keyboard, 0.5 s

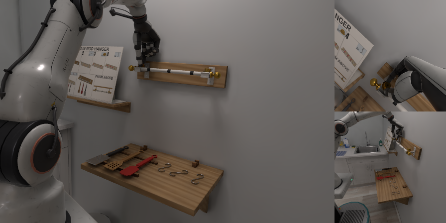R -125 -13 1086, 0 100 0, 34 0 94, 6, tips 19 47 177, 26 86 178, 9 63 98, -14 59 88, -30 58 79. Base. Camera 448, 1 20 98, 100 -7 0

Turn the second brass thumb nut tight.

> z6 thumb -2 -22 4 index -5 21 6
